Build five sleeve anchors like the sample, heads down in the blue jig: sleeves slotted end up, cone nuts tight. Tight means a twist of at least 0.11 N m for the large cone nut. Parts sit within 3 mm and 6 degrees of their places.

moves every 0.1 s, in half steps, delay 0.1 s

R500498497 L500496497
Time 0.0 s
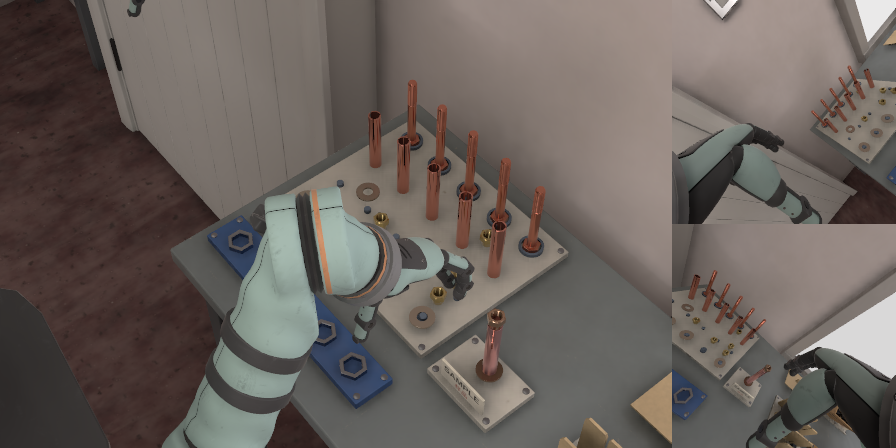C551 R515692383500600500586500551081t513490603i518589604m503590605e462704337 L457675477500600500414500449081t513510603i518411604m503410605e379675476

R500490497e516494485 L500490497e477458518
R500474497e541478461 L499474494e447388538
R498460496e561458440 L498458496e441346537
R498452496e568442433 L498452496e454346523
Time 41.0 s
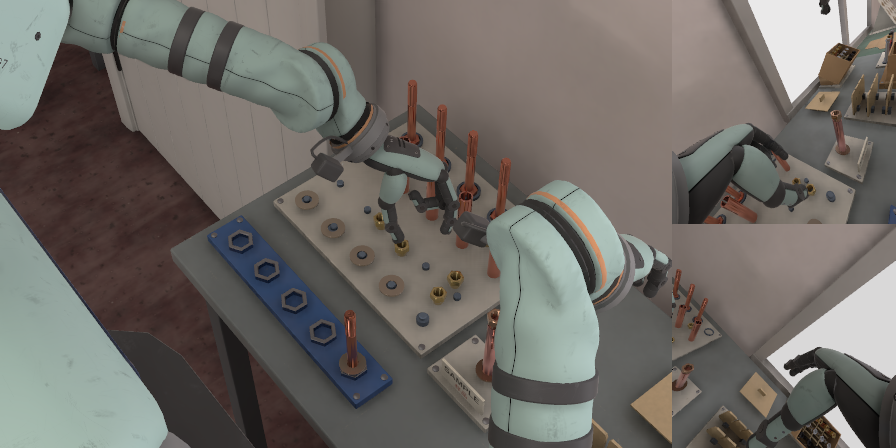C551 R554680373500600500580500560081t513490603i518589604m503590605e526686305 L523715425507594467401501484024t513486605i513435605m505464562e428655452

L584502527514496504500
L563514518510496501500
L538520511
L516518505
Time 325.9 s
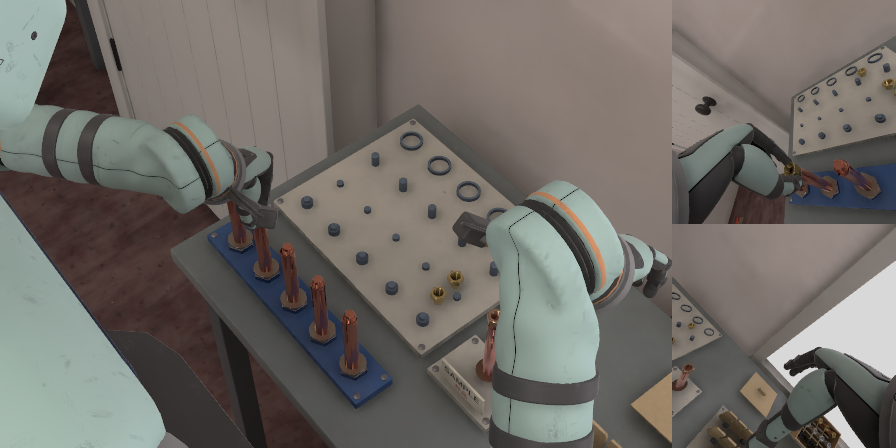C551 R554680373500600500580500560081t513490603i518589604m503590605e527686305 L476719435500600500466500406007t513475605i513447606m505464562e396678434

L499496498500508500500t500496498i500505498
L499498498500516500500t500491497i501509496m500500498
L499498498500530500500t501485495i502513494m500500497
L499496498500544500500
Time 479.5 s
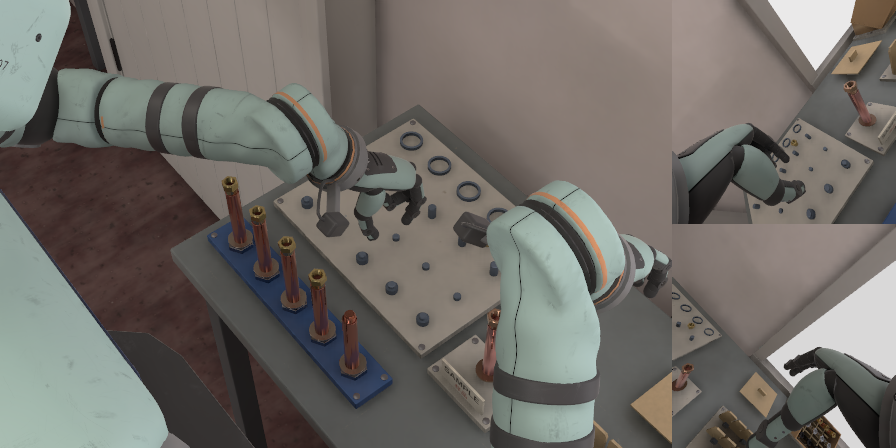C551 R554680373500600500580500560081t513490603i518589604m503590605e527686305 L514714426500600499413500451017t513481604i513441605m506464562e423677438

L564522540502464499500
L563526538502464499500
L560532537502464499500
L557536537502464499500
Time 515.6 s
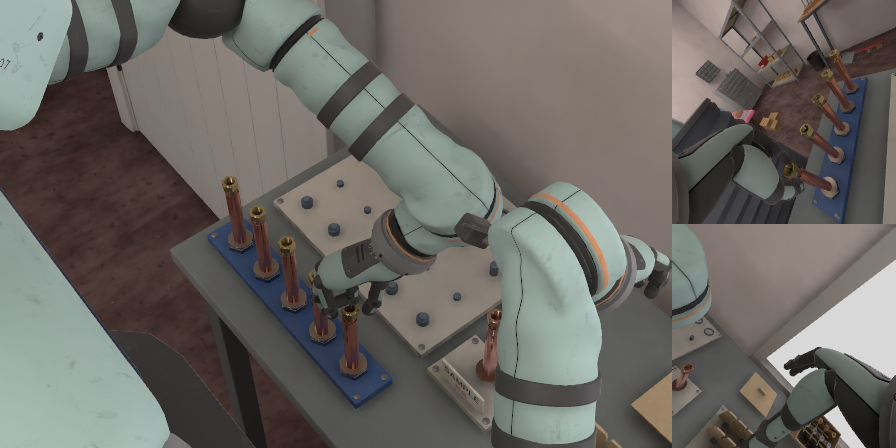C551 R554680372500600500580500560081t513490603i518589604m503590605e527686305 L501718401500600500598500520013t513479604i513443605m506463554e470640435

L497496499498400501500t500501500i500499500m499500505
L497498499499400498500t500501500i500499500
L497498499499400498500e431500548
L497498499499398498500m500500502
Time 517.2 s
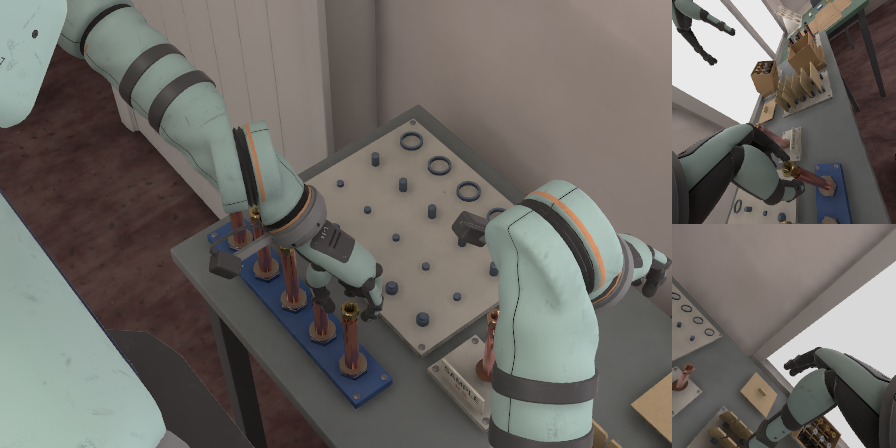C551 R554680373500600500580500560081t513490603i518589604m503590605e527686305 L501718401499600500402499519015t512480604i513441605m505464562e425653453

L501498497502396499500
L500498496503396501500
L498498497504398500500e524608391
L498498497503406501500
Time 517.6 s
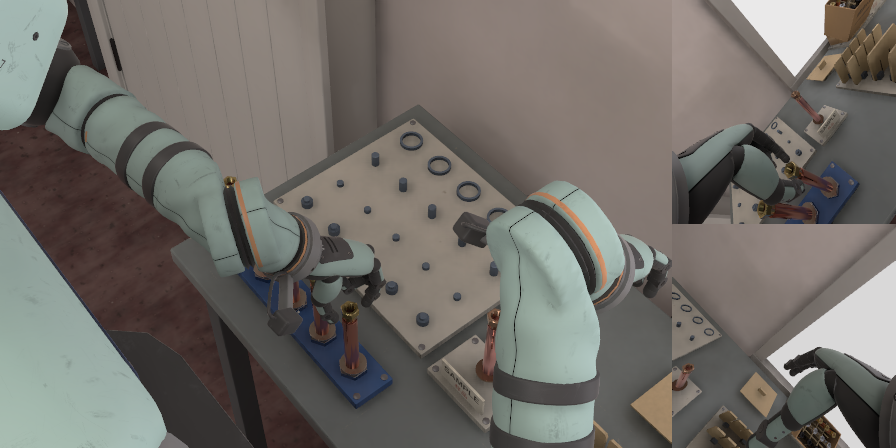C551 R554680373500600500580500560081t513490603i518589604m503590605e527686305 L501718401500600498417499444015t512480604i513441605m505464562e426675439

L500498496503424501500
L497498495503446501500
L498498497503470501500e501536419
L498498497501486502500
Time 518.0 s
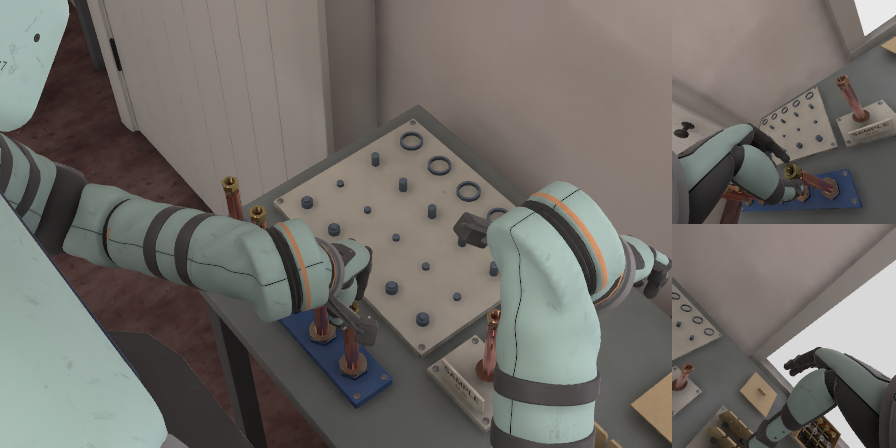C551 R554680372500600500580500560081t513490603i518589604m503590605e527686305 L501718401501600499462500407015t512480604i513441605m505464562e428693413

L496500497501494502500
hold
hold
L499496498
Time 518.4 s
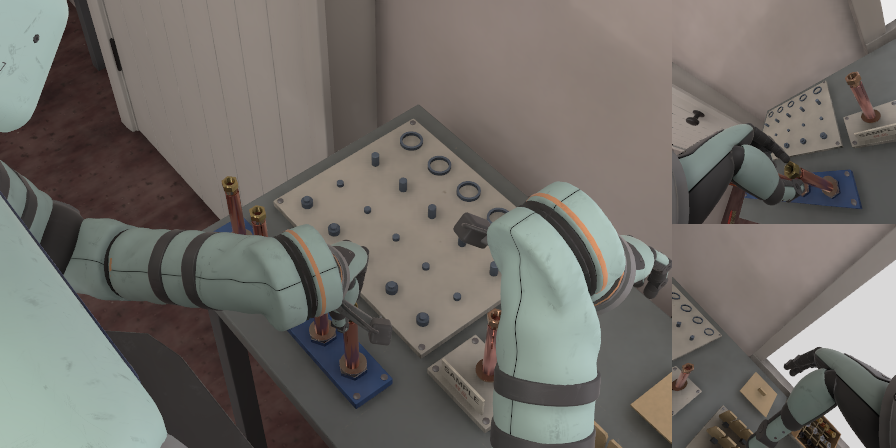C551 R554680372500600500580500560081t513490603i518589604m503590605e527686305 L501718401500600500469500405015t512480604i513441605m505464562e427696407

Lt500496500i500504500
L499496498500502500500
L499498498500504500500t500496500i500504500e497500499
L500498500t500496500i500505500e495502496
L500498500500502500500e496502497
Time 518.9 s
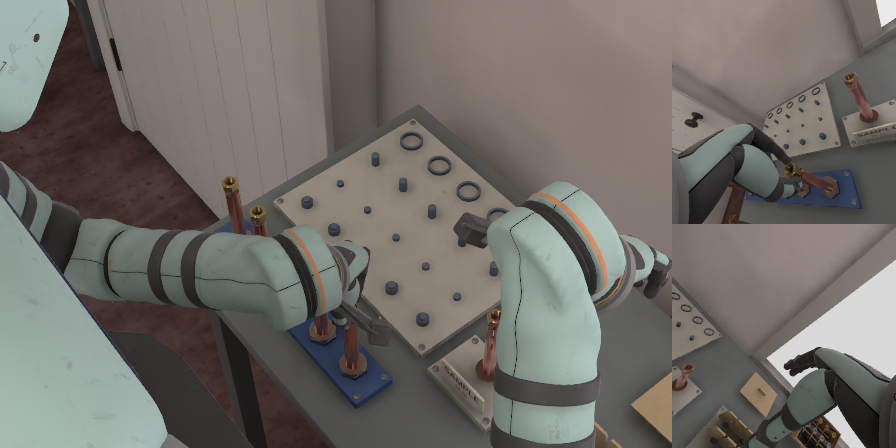C551 R554680372500600500580500560081t513490603i518589604m503590605e527686305 L501718401500600500467500406010t513476604i513444605m505464562e427696407

L499498498500504500500t500497500i500505500
L497496499502506499500i500505500
L497496499500510500500i500502499
L497498499500522500500t501494498i501506498m500500499
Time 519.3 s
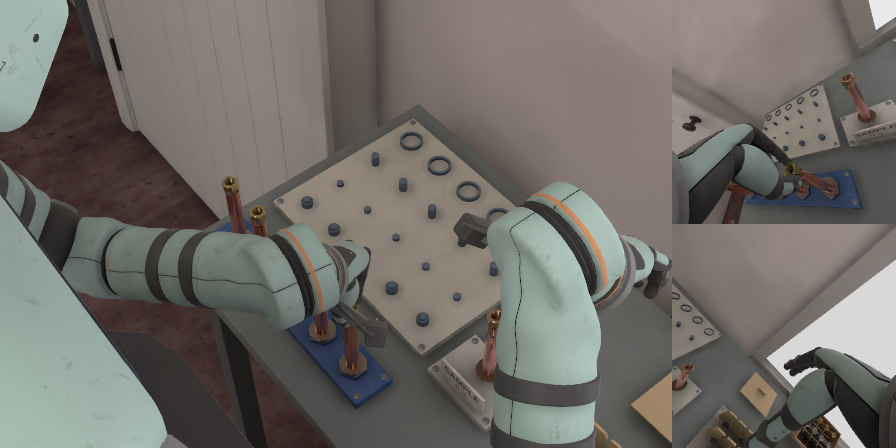C551 R554680372500600500580500560081t513490603i518589604m503590605e527686305 L501718401500600500463500407006t513475605i513448606m505464562e427696407

L499498498500542500500t501489497i502509497m500500497
L500498500500566500500i502510497
L498498501500588500500t500489497i502511497m500500497e491400647
L497498502498604501500m500500497
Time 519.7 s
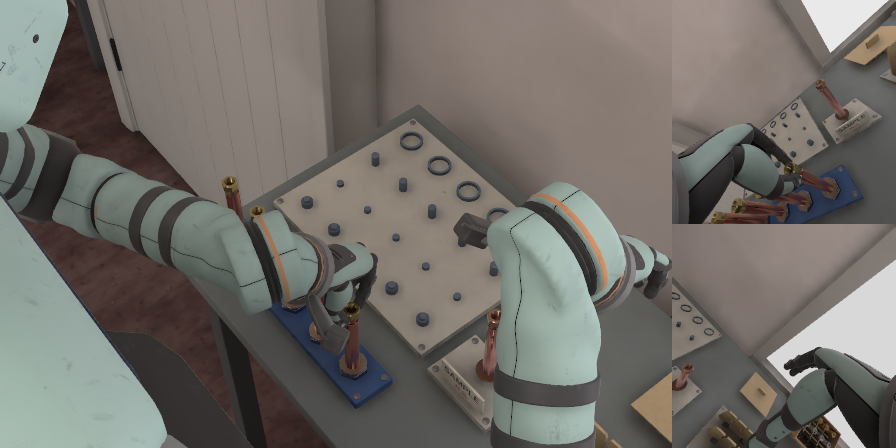C551 R554680372500600500580500560081t513490603i518589604m503590605e527686305 L501718401500600501431501428005t513474604i514449605m505464560e425688424

L497498499497610502500
L499496498498610501500m500500497
L497498499498610501500
L496498497497608502500
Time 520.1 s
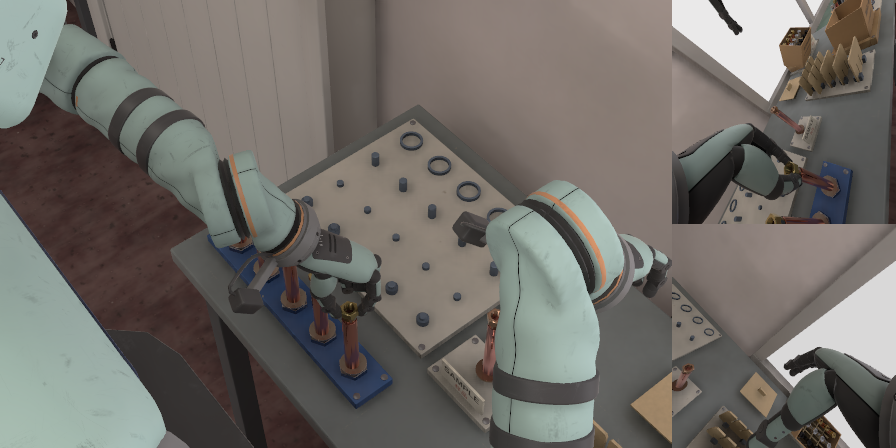C551 R554680373500600500580500560081t513490603i518589604m503590605e527686305 L501718401499600501400499502005t513473604i514449606m505464556e423664448

L499498498496600500500m500500498e553388537
L500498500497594499500
L501498502500584500500e583402504
L505498504500572500500m500499498e552462494
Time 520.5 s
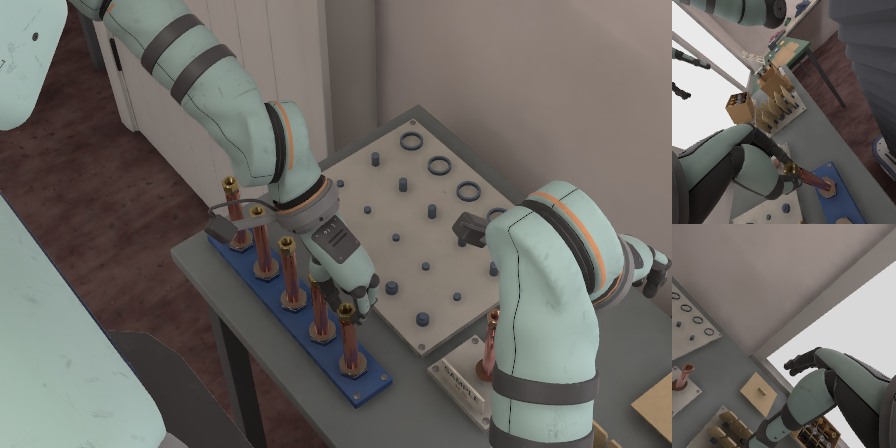C551 R554680373500600500580500560081t513490603i518589604m503590605e527686305 L500718401500600501428500569005t513473604i514449606m505464554e433640456

L503498501500570500500
L498498497498586501500
L496498497499602503500
L498498497498608501500
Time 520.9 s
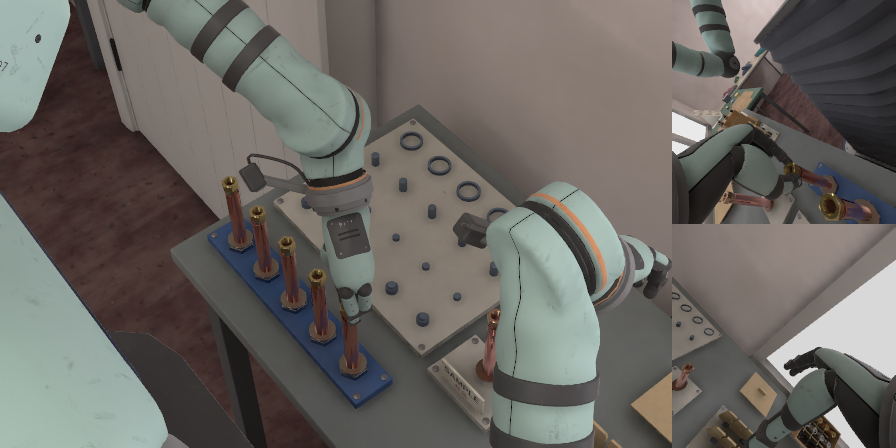C551 R554680372500600500580500560081t513490603i518589604m503590605e527686305 L501718402500600501480500598005t513474604i514449606m505463553e441639454

L500498496500610500500
L502498495503610501500e583504451
L501498497503610501500
L499498498501610502500
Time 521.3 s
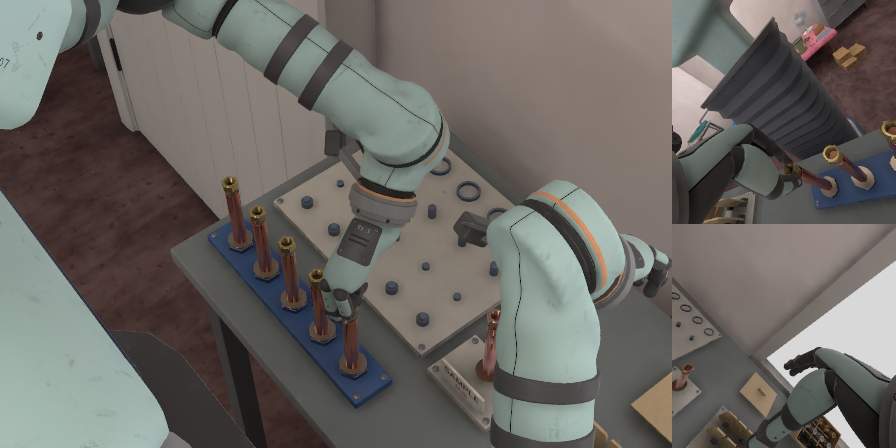C551 R554680373500600500580500560081t513490603i518589604m503590605e527686305 L501718401501600500558500581005t513474604i514449606m505463553e455643446

L498498497503610501500e566494447
L499498498502610499500
L500498500502610499500
L498498501503610501500
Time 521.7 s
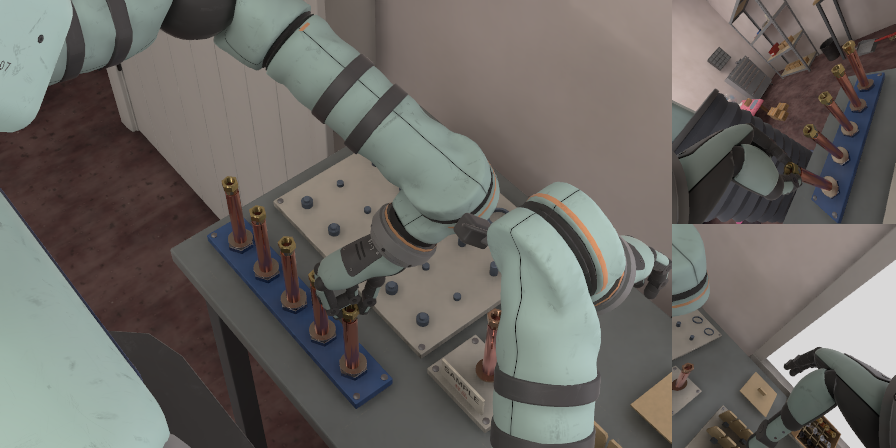C551 R554680372500600500580500560081t513490603i518589604m503590605e527686305 L501718401500600499599500512005t513474604i514449606m505463553e469642436

L497498499504610500500
L499498498502610499500e515496482
L499500498502606499500
L497498499502570499500
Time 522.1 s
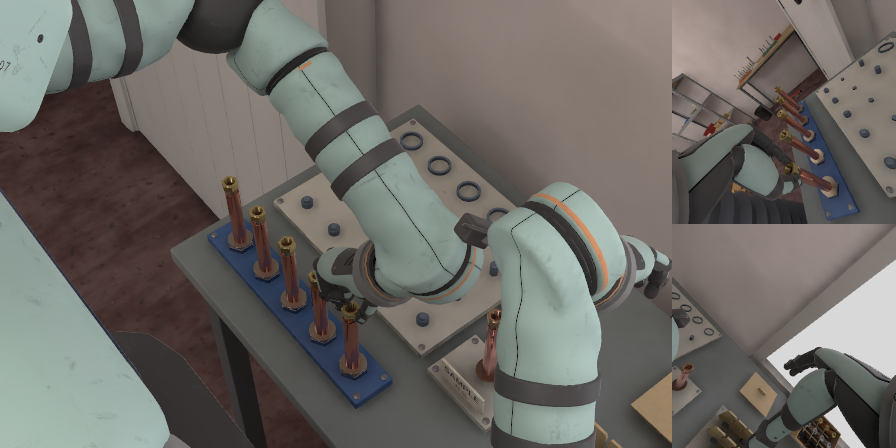C551 R554680372500600500580500560081t513490603i518589604m503590605e527686305 L501718401500600500575500434005t513474604i514449606m505463553e474641430

L497498499500528500500
hold
hold
L499498498500496500500t501491498i501509497
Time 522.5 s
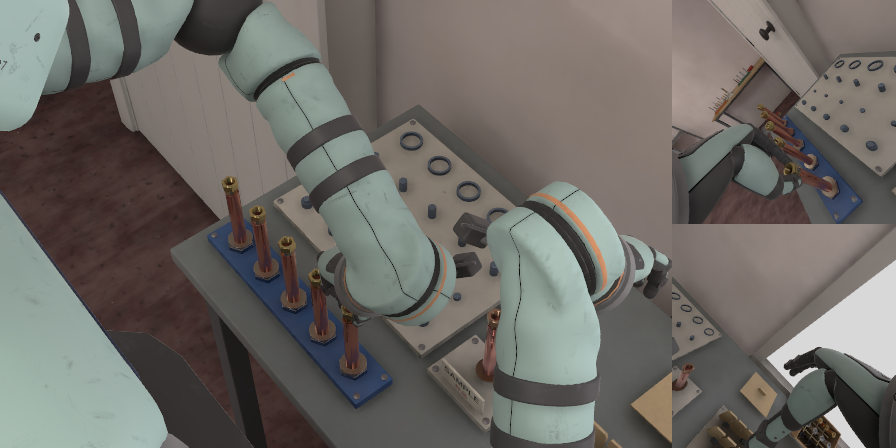C551 R554680372500600500580500560081t513490603i518589604m503590605e527686305 L501718401500600500559500419005t513474604i514449606m505463553e473642430

L499498498500492500500t500496499i500504499
L497498499502486499500t500501500i500499500
L498498501502474499500t500501500
L498498501499452498500t500502500i500498500
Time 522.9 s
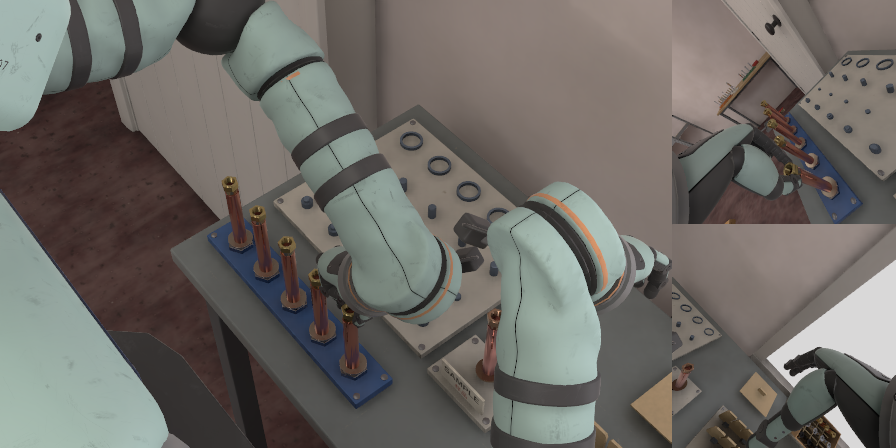C551 R554680372500600500580500560081t513490603i518589604m503590605e527686305 L501718401500600501566501425007t512475604i513448606m505463553e474641430

L497498499497430499500t501502500i500498500
L497498499500414500500t501505500i500495500
L499498498500404500500t501506500i500494500m500501504
L497496499500400500500t500504500m500500505
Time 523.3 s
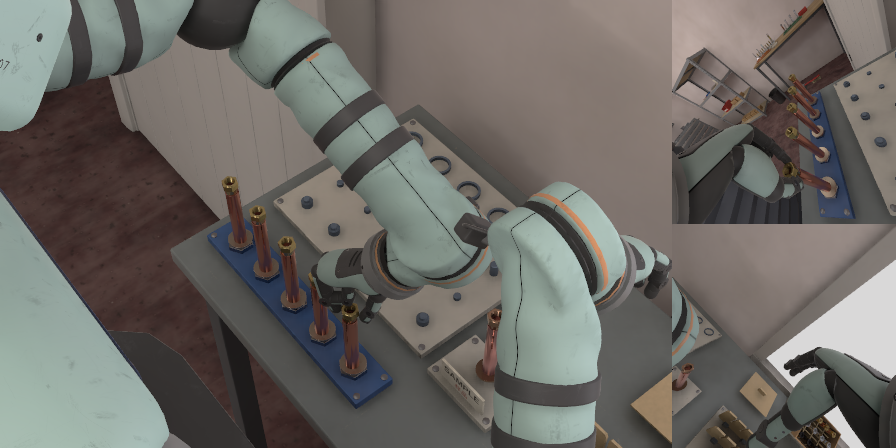C551 R554680372500600500580500560081t513490603i518589604m503590605e527686305 L501719401500600501596500471012t513478605i514444606m505463553e474640430

L497496499500398500500i499498500m500500505
L498496501499398498500m500500505
L498498501499400498500m500500505
L496498500497400499500t500499500m500501503
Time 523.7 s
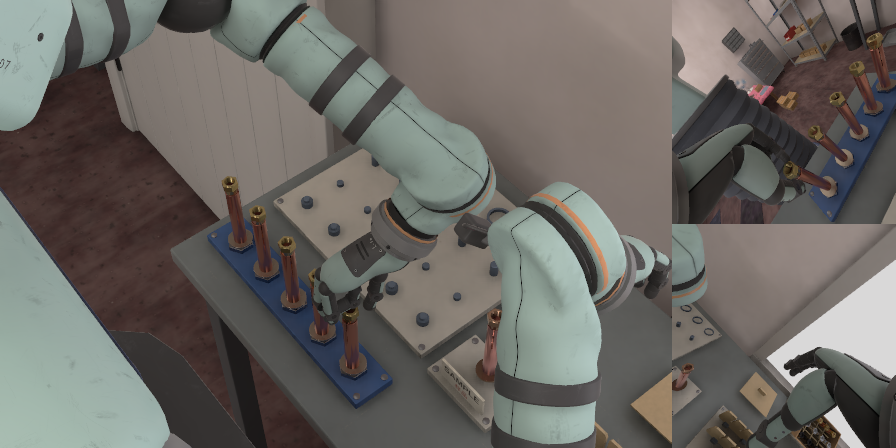C551 R554680372500600500580500560081t513490603i518589604m503590605e527686305 L501718401500600501588499547016t513481605i513441606m505463559e468641437

L497498499497398499500m500500502e438500549
L498498501499398498500m500500501
L497496499500400500500
L496496497499400498500
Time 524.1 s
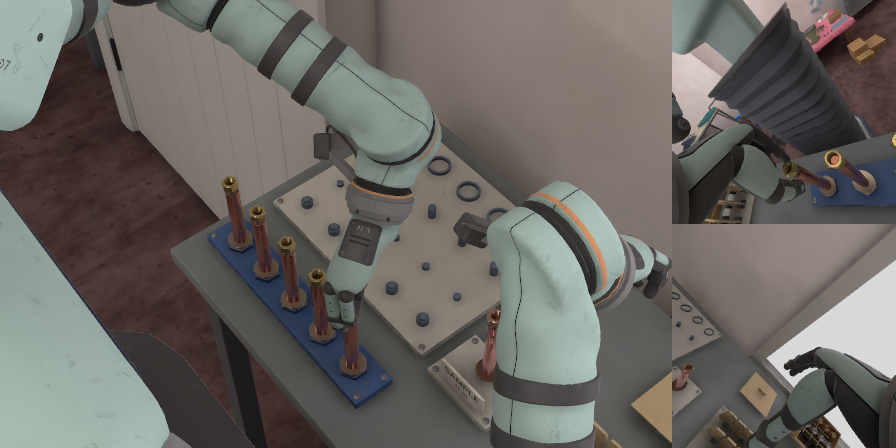C551 R554680373500600500580500560081t513490603i518589604m503590605e527686305 L501718401500600501530499595015t513480605i513441606m505464562e454641447

L497498499499400498500e438480532
L497498499502400499500
L499498498503402498500
L497496495498420497500
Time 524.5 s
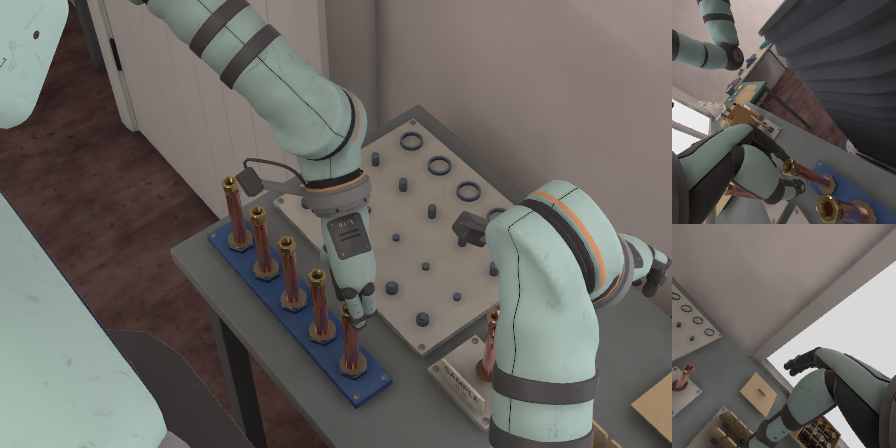C551 R554680373500600500580500560081t513490603i518589604m503590605e527686305 L501719402499600502455498589015t513480605i513441606m505464562e442636454

L497494490495440498500e468512509
L498496492497446499500e438568507
L497498499502440499500
L497498499502422499500
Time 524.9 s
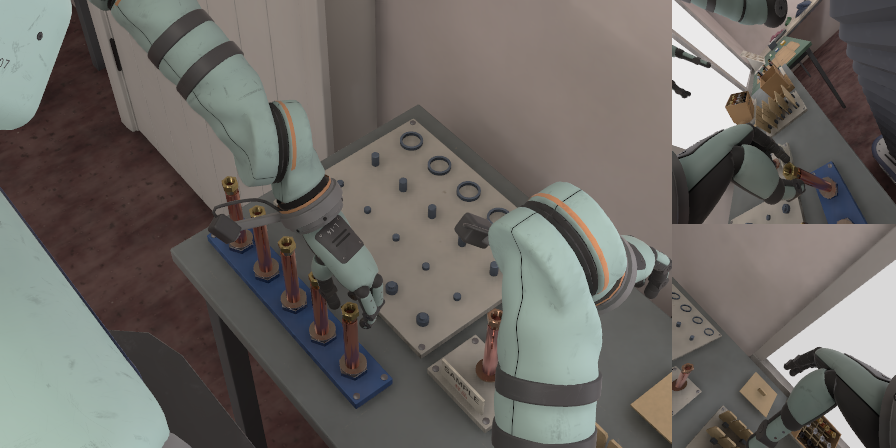C551 R554680372500600500580500560081t513490603i518589604m503590605e527686305 L501718401499600500419499558015t513480605i513441606m505464562e435637456

L500498500502404499500
L501496502501396497500
L502496499501396497500
L501496497502396499500
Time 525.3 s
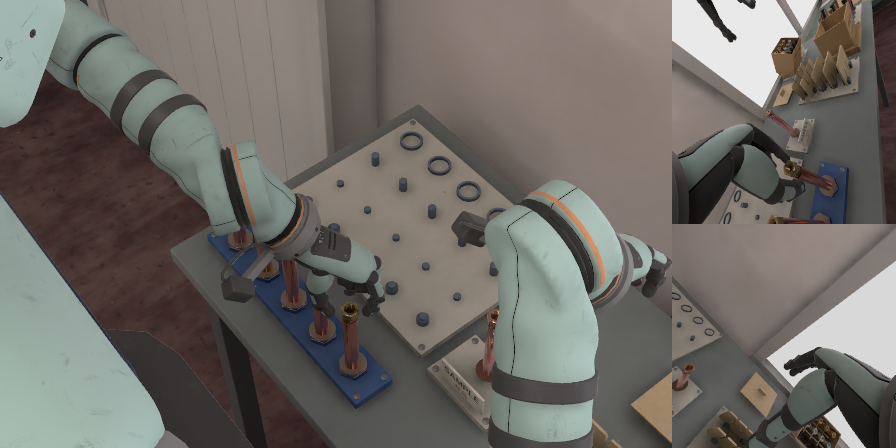C551 R554680373500600500580500560081t513490603i518589604m503590605e527686305 L501718401499600499400499491015t513480605i513441606m505464562e424658451

L501498497503396501500e523604418
L499498498503398501500
L498498497504404500500
L498498497503422501500
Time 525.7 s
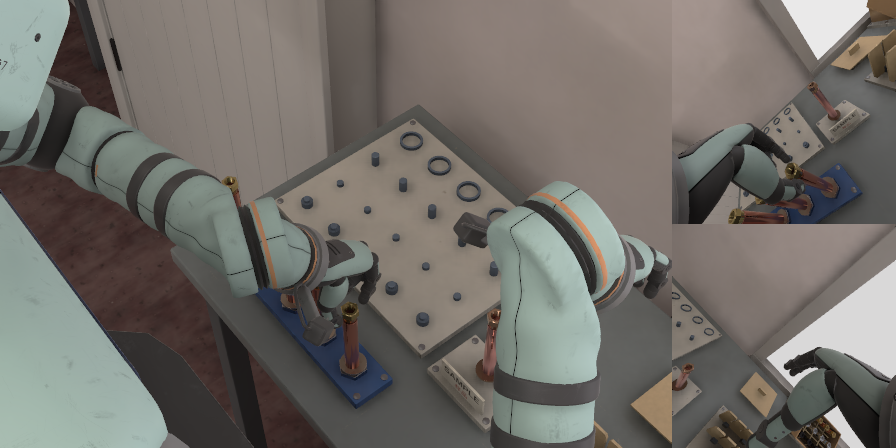C551 R554680373500600500580500560081t513490603i518589604m503590605e527686305 L501718402500600499435499424015t513480605i513441606m505464562e427680434

L499498494503446501500
L497498495503468501500e501538417
L496498497501484502500
L497500499501494502500
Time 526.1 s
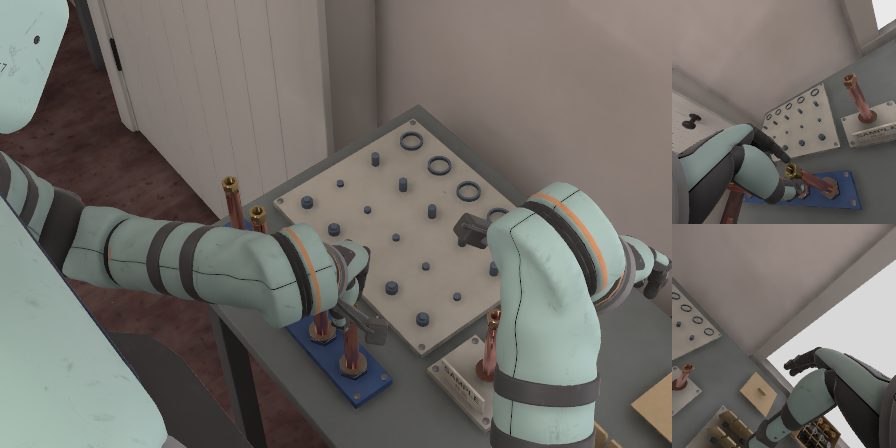C551 R554680372500600500580500560081t513490603i518589604m503590605e527686305 L501718401500600499467500406015t513480605i513441606m505464562e427695410

hold
L499498498
hold
hold
L498496497t500499500i500503500
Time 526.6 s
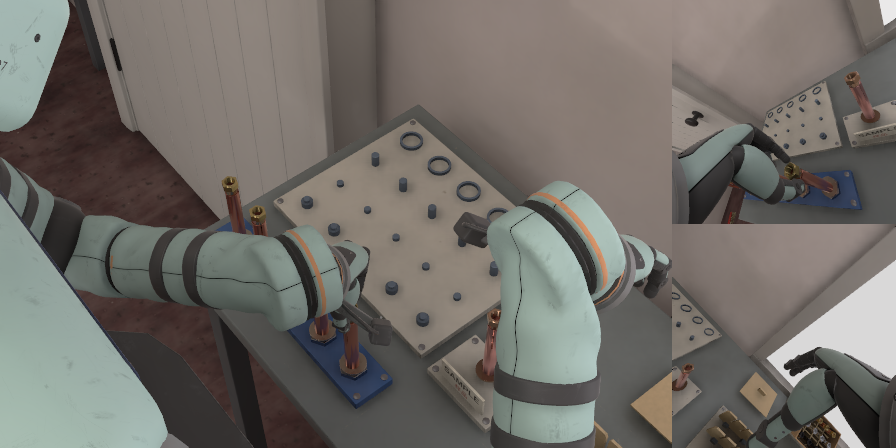C551 R554680372500600500580500560081t513490603i518589604m503590605e527686305 L501718401500600500468500405015t513480605i513441606m505464562e428696408

L498496497500502500500t500495500i500507500e498502492
Le495502491
L499498498502504499500t499495500i500507500e497502495
Lt500496500i501507500
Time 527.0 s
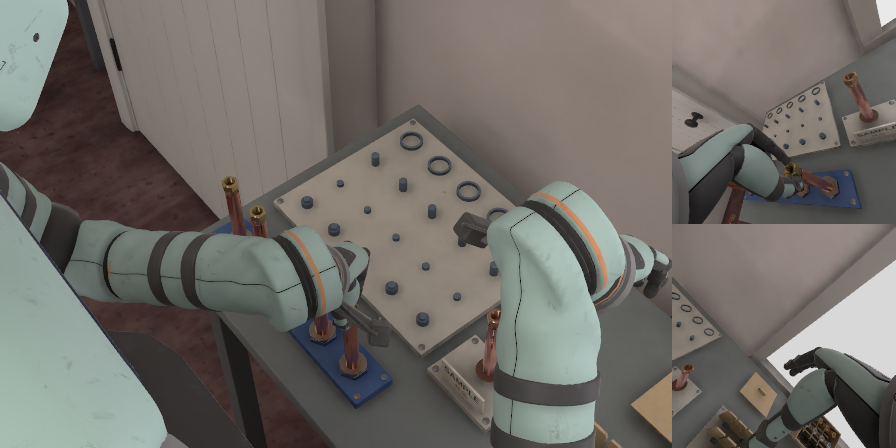C551 R554680372500600500580500560081t513490603i518589604m503590605e527686305 L501718401500600500467500406009t513476605i513447606m505463562e427696406

L498498501500504500500t500496500
L497498499498508501500t500497499i501505498
L499498498500516500500t500493498i501508497m500500499
L499498498500536500500t501489496i502512495m500500497
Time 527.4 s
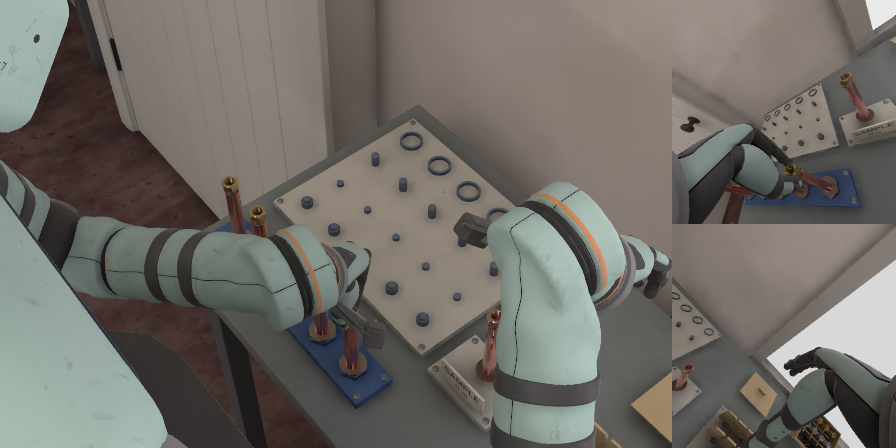C551 R554680372500600500580500560081t513490603i518589604m503590605e527686305 L501718401500600500462500408006t513475605i513449606m505463562e426696407

L498498501500560500500e492442617
L498496501500584500500t501488497i502512496m500500497
L498498501498600501500m500500497
L497498499498608501500
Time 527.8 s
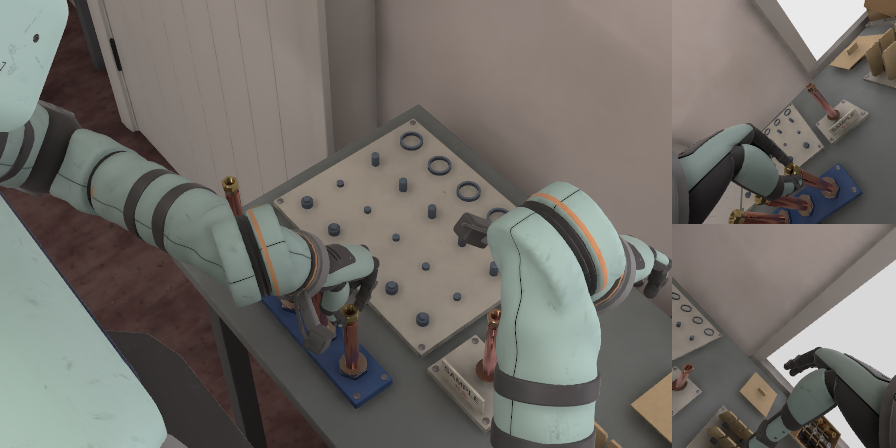C551 R554680373500600500580500560081t513490603i518589604m503590605e527686305 L501718401500600501421501438005t513475604i513450605m505463559e425684429

L497496499498610501500m500500497e488382596
L496498497497612502500
L497498499497610502500
L499498498497602499500t500489497m500500498
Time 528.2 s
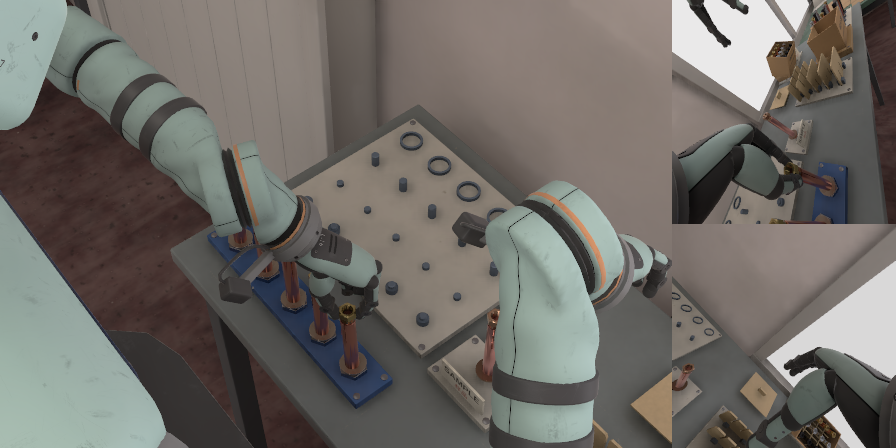C551 R554680373500600500580500560081t513490603i518589604m503590605e527686305 L501719401499600501401499516005t514474605i513450606m505463556e423660450

L499498498497596499500
L500498500498586501500
L503498505500574500500m500499498e569432496
L505498504500568500500e532494491
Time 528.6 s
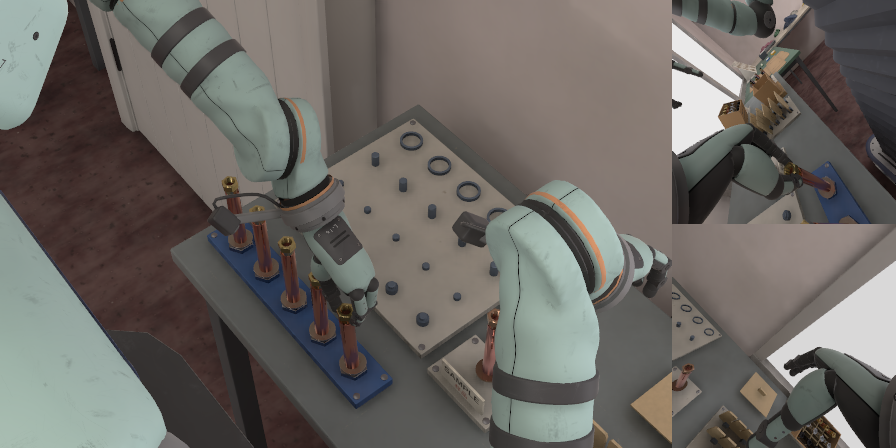C551 R554680373500600500580500560081t513490603i518589604m503590605e527686305 L501719401500600501434499575005t514474605i513450606m505463554e436637456

L501498497500576500500
L497498495498594501500
L498498497498606501500
L501498497498610501500
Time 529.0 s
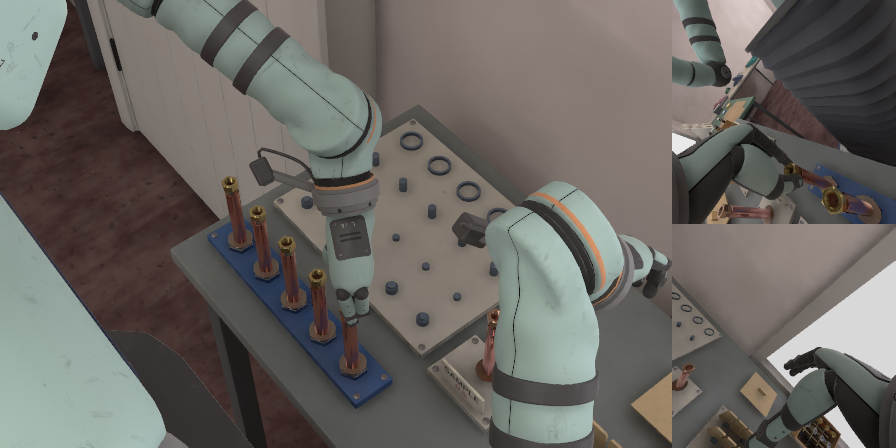C551 R554680373500600500580500560081t513490603i518589604m503590605e527686305 L501719401501600500492500600006t514474605i513450606m505462553e442640453

L501498497501610502500e582506454
L500498496503610501500
L498498497503610501500
L499498498503610501500
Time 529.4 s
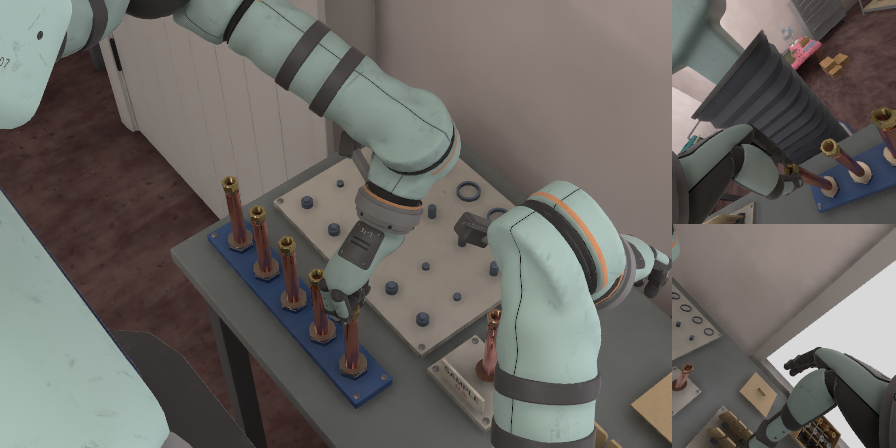C551 R554680373500600500580500560081t513490603i518589604m503590605e527686305 L501719401501600499568500574006t514474605i513450606m505462553e458642444

L497498499503610501500e560492448
L497498499503610501500
L500498500502612499500
L500498500502610499500
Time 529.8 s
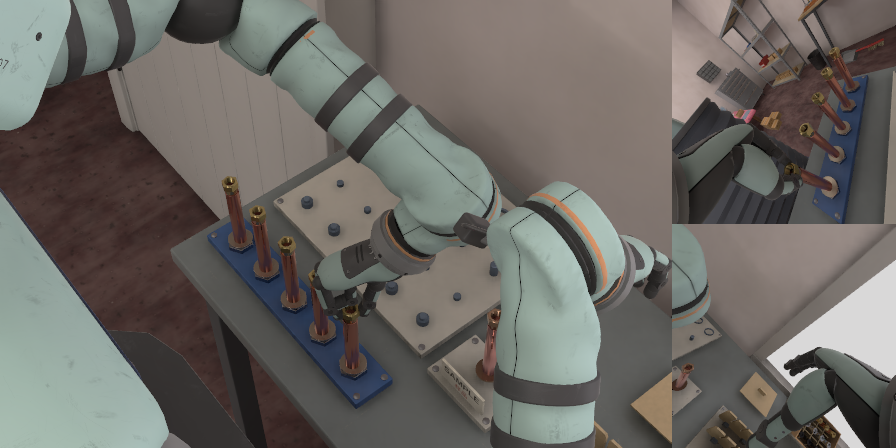C551 R554680372500600500580500560081t513490603i518589604m503590605e527686305 L501719401500600499600500500006t514474605i513450606m505462553e470642434

L499498498502610499500e520500478
L499498498502610499500
L497498499502588499500
L499498498502544499500
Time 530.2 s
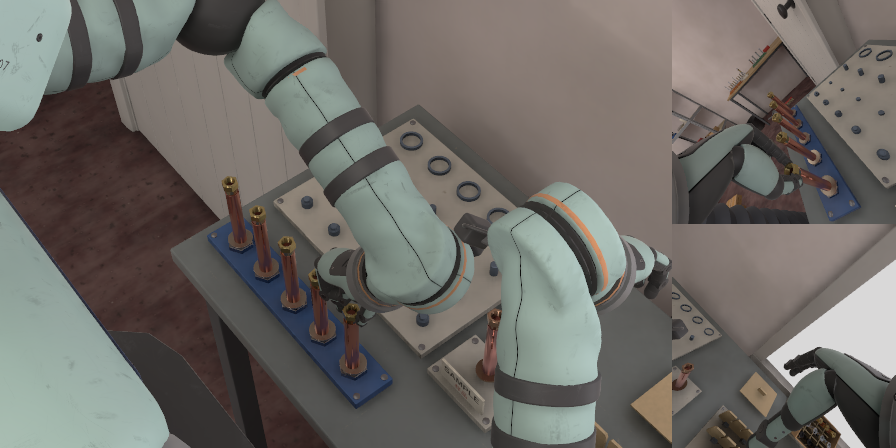C551 R554680372500600500580500560081t513490603i518589604m503590605e527686305 L501719401500600499568500427006t514474605i513450606m505462553e474641430

hold
hold
Lt500491497i502510497
L497498499500494500500t500497499i501504499
L497498499500484500500t500501500i500499500
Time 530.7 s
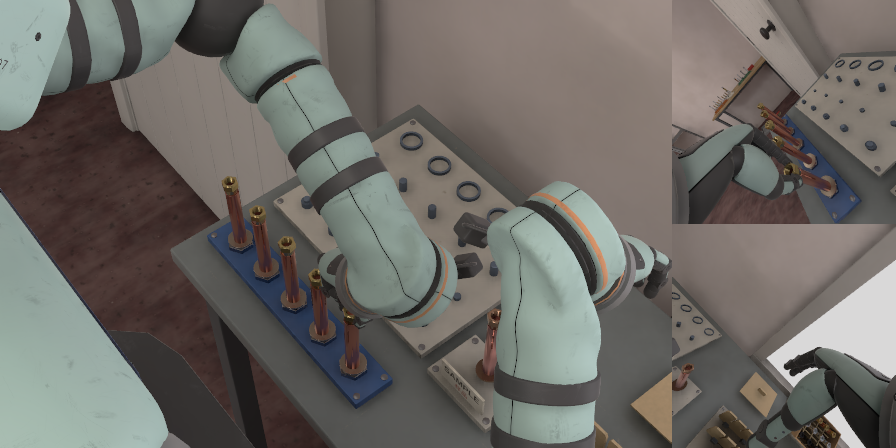C551 R554680372500600500580500560081t513490603i518589604m503590605e527686305 L501719401500600500560500420006t514474605i513450606m505462553e473642430

L498498501500474500500t500501500
L498498501500452500500t500502500i499498500
L497498499500430500500t500502500i499498500
L499498498500414500500t500505500i499494500m500500501
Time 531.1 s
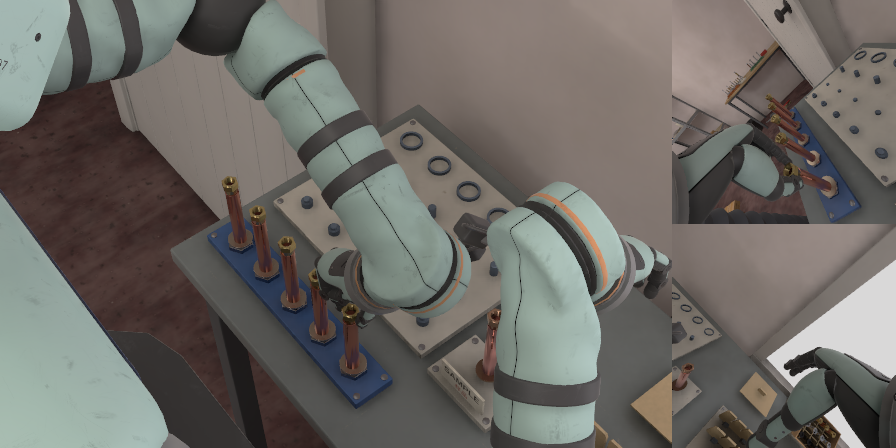C551 R554680372500600500580500560081t513490603i518589604m503590605e527686305 L501719401500600500576500435009t513476605i513448606m505462553e474641430

L499496498500404500500t500506500i500492499m500502503
L497496499499400498500t500504500i500494499m500503505
L497498499499398498500t500501500m500500505
L497498502500398500500t500499500i500499500m500500505
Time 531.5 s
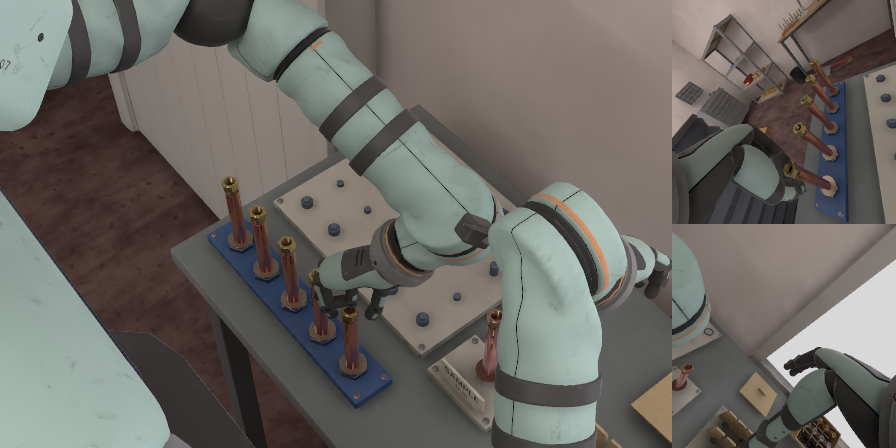C551 R554680372500600500580500560081t513490603i518589604m503590605e527686305 L501719401500600500600500500016t513482605i513441605m506464555e472640433

L497496502500398500500i500501500m500499505e455502543
L498496501499400498500
L497498499499400498500
L497498499499400498500e432498547
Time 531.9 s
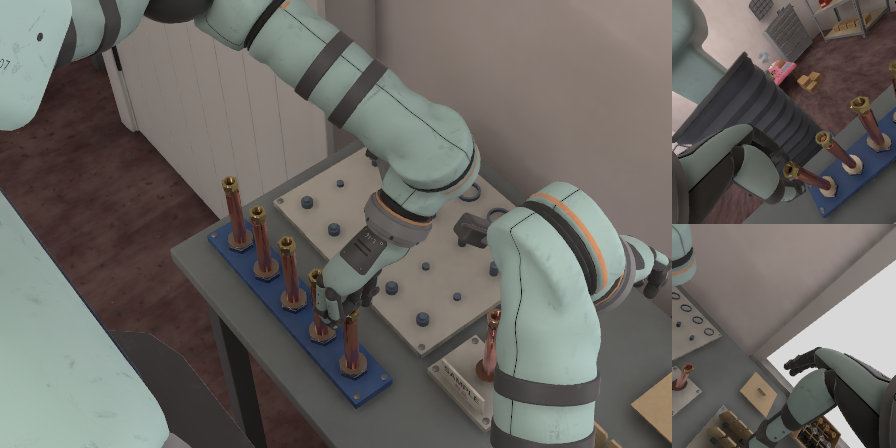C551 R554680372500600500580500560081t513490603i518589604m503590605e527686305 L501719401500600501571499570016t513481605i513440605m506464561e462641442

L497496499499400498500
L497496499499398498500
L496498497499400498500e438482532
L496500497499402498500
